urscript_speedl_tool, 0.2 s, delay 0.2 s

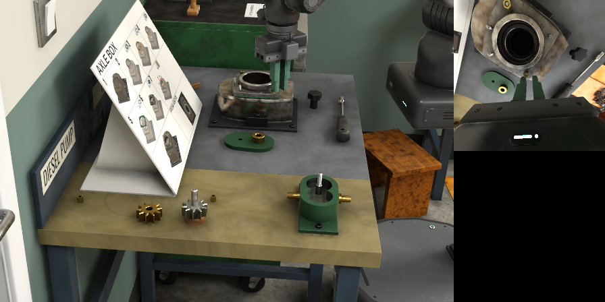R 132 658 1511, 1 100 -1, 86 -1 51, 12. Base. Camera 1608, 1 48 88, 100 -2 0

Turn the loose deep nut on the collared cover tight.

speedl(in_tool([-0.042, 0.030, -0.003, 0.00, 0.00, 0.00]), a=5)
rq_move(225)
set_base([0.000, -0.002, 0.00])
